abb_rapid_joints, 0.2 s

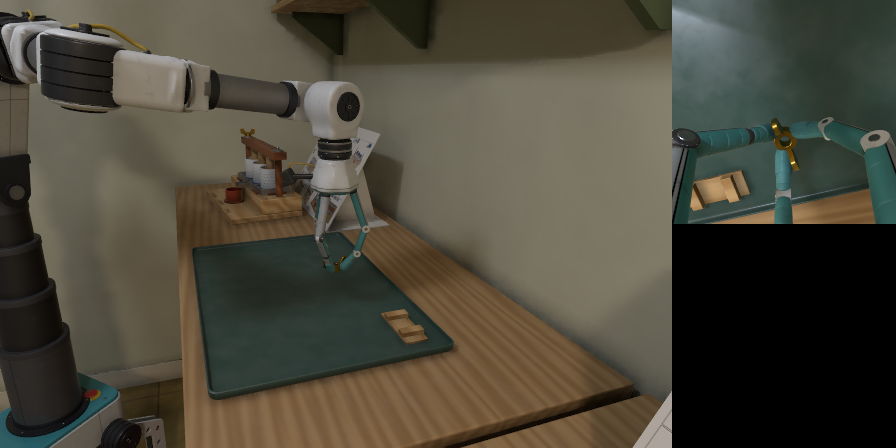R joints 99 120 -106 94 84 -82 -25, 133 -800 79, 0 0 -100, 100 -1 0, 14, tips 0 -12 198, 12 6 199, -13 7 199. Torso joints 432. Base. Camera -574 -1146 426, 85 41 -32, 44 -90 1
MoveAbsJ [99.4,120.2,-106.0,93.6,84.2,-82.0,-25.2], vmax, fine, tool0;
g_MoveTo 13.9;
Set_thumb [0.0,-11.8,198.3];
Set_index [11.5,6.3,199.4];
Set_middle [-13.4,7.1,199.3];
Set_torso [431.8];
Set_base [0.0,0.0,0.0];

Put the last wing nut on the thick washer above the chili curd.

MoveAbsJ [100.2,118.7,-104.3,101.9,84.1,-85.3,-27.2], vmax, fine, tool0;
g_MoveTo 0.0;
Set_thumb [0.0,1.4,193.8];
Set_index [-11.3,-4.7,189.4];
Set_middle [9.9,-3.7,189.9];
Set_torso [435.8];
Set_base [0.0,-0.1,0.0];
